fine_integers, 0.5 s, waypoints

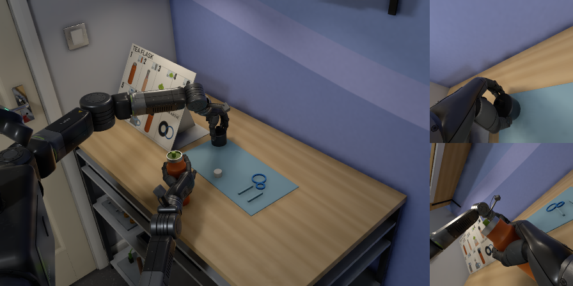R 414 334 115, -19 98 3, 98 19 12, 25, tips 25 39 122, 20 100 125, 3 59 122, -15 66 123, -31 111 98. L 632 541 55, 0 0 -100, -74 -67 0, 50, tips 15 -15 124, 24 -79 125, 6 -80 125, -10 -40 60, -21 -40 54. Base. Camera 277 -698 900, 22 79 -57, 95 -31 -6
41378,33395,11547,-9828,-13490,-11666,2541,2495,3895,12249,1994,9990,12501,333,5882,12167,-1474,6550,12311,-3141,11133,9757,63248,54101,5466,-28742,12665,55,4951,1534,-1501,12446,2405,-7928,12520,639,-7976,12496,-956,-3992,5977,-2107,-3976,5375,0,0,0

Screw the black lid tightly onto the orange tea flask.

41362,33391,11516,-9812,-13471,-11665,1035,2251,6875,10933,2130,9658,12604,415,5032,11900,-1323,5718,12127,-3142,11148,9760,58958,48989,12526,-29124,11594,-38,3477,1932,-5690,11022,2173,-5675,12017,582,-5705,11798,-1053,-4167,5684,-2116,-4109,5174,12,8,-2
